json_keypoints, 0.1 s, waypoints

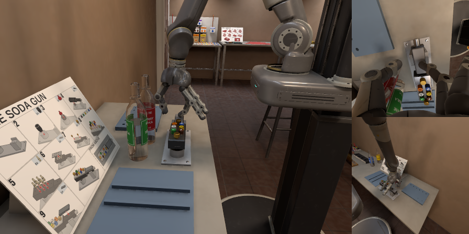R 454 23 114, 7 -1 -100, -99 14 -7, 42, tips 0 -34 176, 30 125 157, 0 32 178, -30 124 157. Base. Camera 298 879 451, 15 -91 -39, -98 -17 2
{"arm": {"points": [445.4, 24.3, 234.0, 484.2, 19.0, 116.5, 423.0, 27.5, 112.2], "thumb": [0.0, -33.7, 176.0], "index": [30.3, 124.9, 156.9], "middle": [0.0, 31.6, 178.3], "ring": [-30.3, 124.0, 157.2]}, "base": [0.0, 0.0, 0.000]}

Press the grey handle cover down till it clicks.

{"arm": {"points": [445.9, 24.1, 225.8, 484.5, 19.2, 108.0, 422.4, 27.4, 104.1], "thumb": [0.0, -33.9, 176.0], "index": [30.3, 124.0, 157.6], "middle": [0.0, 32.4, 178.2], "ring": [-30.3, 124.2, 157.2]}, "base": [0.2, 0.0, 0.000]}
